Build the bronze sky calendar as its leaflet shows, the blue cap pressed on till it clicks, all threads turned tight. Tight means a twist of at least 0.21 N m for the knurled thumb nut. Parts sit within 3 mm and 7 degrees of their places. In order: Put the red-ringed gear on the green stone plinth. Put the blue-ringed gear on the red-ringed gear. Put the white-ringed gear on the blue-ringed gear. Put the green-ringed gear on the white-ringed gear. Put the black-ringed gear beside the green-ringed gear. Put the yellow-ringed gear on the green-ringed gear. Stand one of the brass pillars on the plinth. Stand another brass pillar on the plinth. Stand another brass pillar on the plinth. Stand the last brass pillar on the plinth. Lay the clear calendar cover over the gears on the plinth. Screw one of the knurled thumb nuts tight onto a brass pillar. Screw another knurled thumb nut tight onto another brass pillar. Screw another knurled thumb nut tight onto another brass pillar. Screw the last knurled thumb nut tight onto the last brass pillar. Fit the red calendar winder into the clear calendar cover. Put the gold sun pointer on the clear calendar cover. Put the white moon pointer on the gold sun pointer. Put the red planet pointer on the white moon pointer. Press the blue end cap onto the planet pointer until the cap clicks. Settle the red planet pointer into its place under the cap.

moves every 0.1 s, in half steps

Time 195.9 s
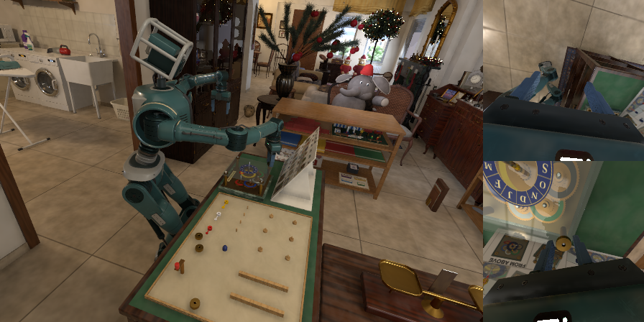C528 R549656532501600500471500596036e502597474 L477621629500600500595500468086e417590670

R500500500500474500500
hold
hold
R500500500500500500464
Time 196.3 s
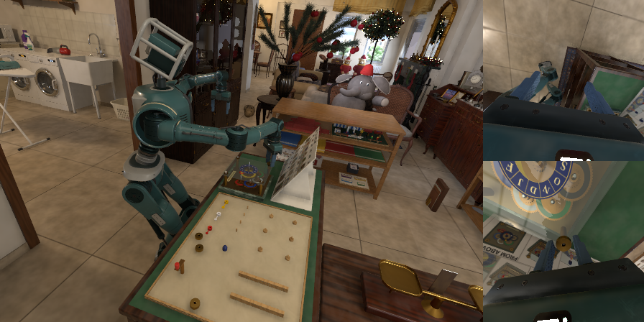C528 R549656532501600501460500592036e502597474 L477621629500600500595500468086e417590670

hold
hold
hold
R500500500500504500500
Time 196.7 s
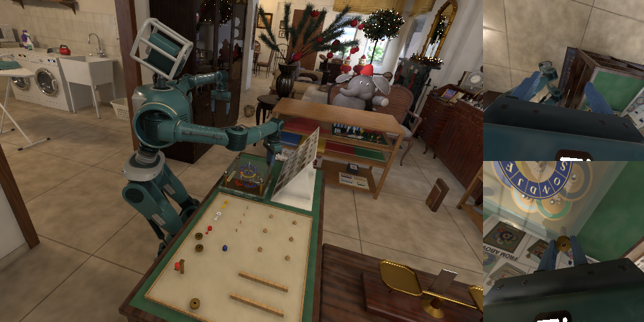C528 R549656532501600501460500592027e502598474 L477621629500600500595500468086e417590670

R500500500500538500500
R500500500500582500500
R500500500501606503500
R500500500501610503500
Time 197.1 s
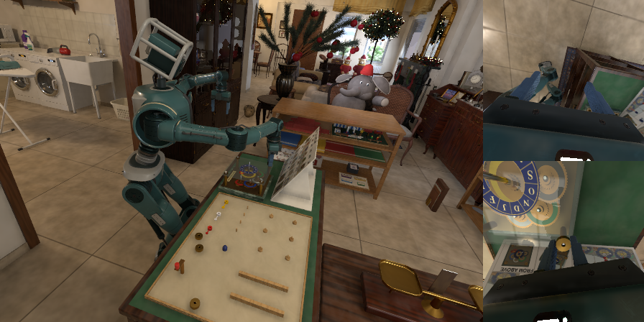C528 R549656532501600500511500599027e502598474 L477621629500600500595500468086e417590670

R501500498502610501500
R499500497502610501500
R499500497503610502500
R499500497503612502500
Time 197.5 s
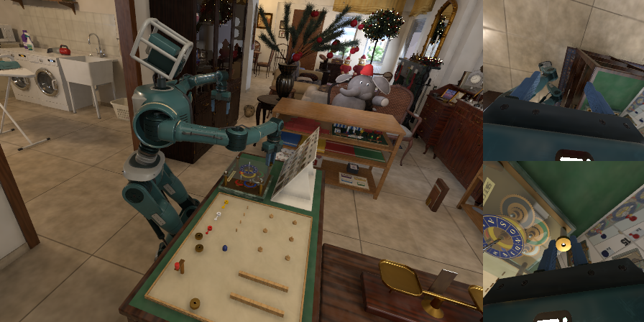C528 R549656532501600500582500558027e502598474 L477622629500600500595500468086e417590670

R499500497502610501500
R499500497502610501500
R499500497501612503500
R499500497501610503500
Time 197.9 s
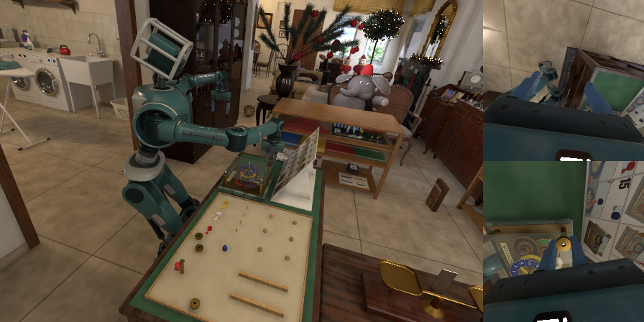C528 R550656532501600501597499478027e502598474 L477621629500600500595500468086e417590670

R499500497501610503500
R498500499501610503500
R498498499502610504500
R498498499502612504500
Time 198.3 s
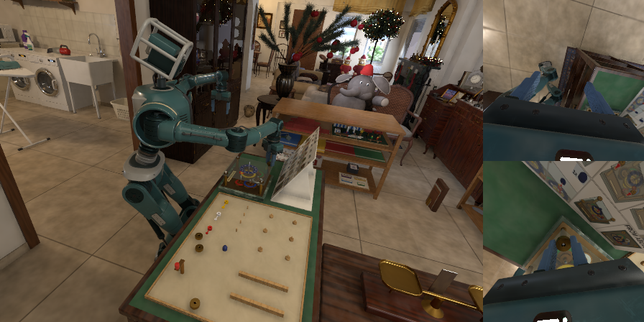C528 R550656532502600500548500412027e502599473 L477621629500600500595500468086e417590670

R498498499502610504500
R498498499502612504500
R498498499502610504500
R498498499503612502500
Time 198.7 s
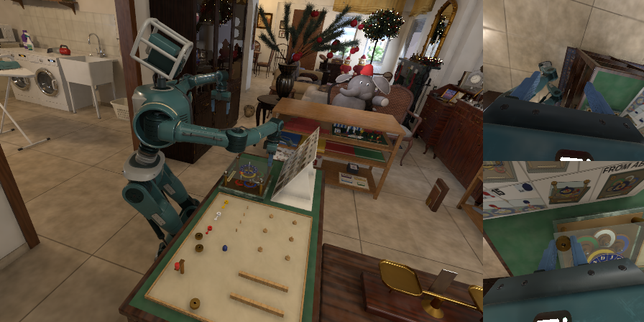C528 R550656532501600500467500406027e502599474 L477622629500600500595500468086e417590670

R498498499503612502500
R498498499503610502500
R498498499503610502500
R498498499503612502500
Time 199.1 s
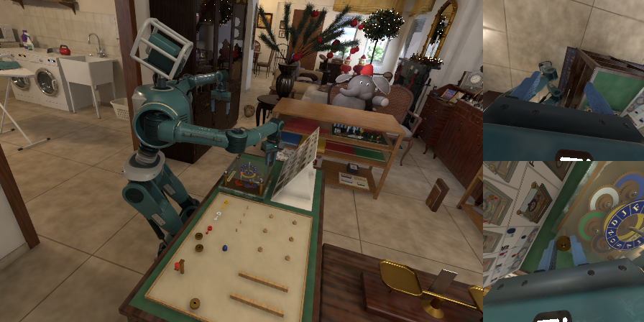C528 R550656532501600501407501463027e502600473 L477622629500600500595500468086e417590670

R498498499502610501500
R498498499501608503500
R500498500501572503500
R500498500501530503500
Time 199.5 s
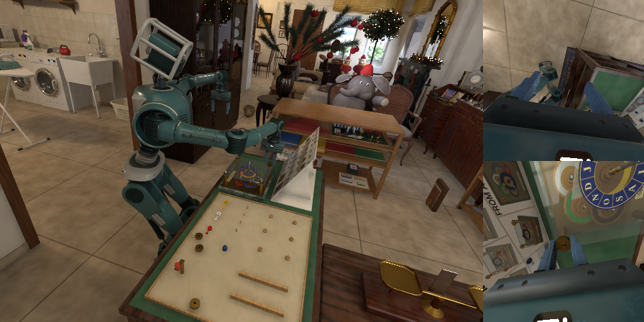C528 R549656532501600500406501534026e501601474 L477621629500600500595500468086e417590670

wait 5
R499496497
hold
R500496500500500500500
hold
hold
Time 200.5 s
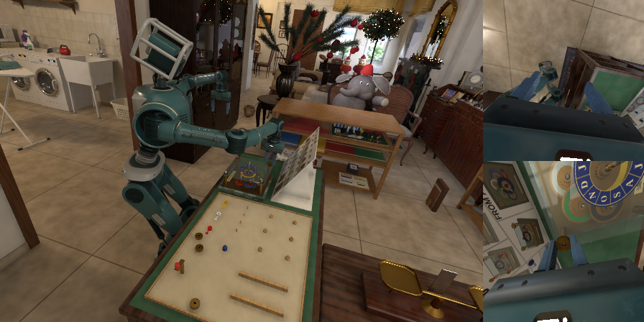C528 R549656532501600501407501536026e501601474 L477621629500600500595500468086e417590670

R501496498500500500510
hold
hold
R497502501
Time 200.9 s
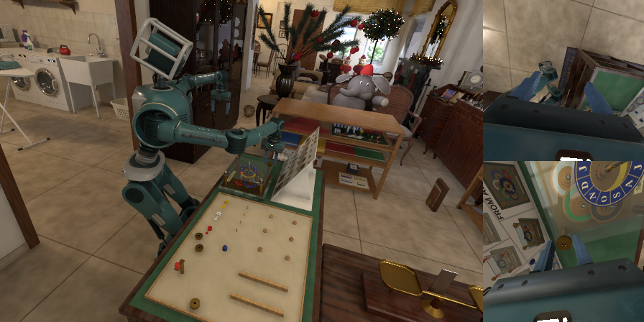C528 R550656532501600501407501536036e502600473 L477621629500600500595500468086e417590670

R497502501500482500500
R498502499500438500500
R500500500498402499500
R500500500498388499500
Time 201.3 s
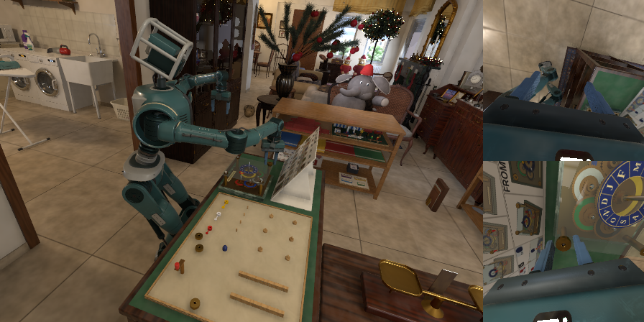C528 R549656532501600501401501484036e502600473 L477621629500600500595500468086e417590670

R499500502499386497500
R500500500499386497500
R500500500498388499500
R500500500498388499500
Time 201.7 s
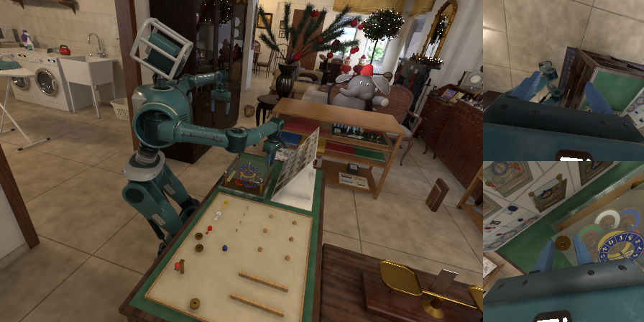C528 R549656532500600500448500414036e502599474 L477621629500600500595500468086e417590670

R500500500499386497500
R500500500499388497500
R500500500499388497500
R502500501499386497500
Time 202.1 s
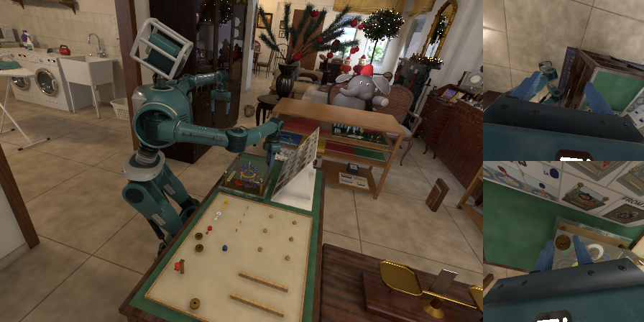C528 R549656532501600501531500405036e502599473 L477621629500600500595500468086e417590670

R502500501498388499500
R500500500498388499500
R500500500499386497500
R500500500499386497500
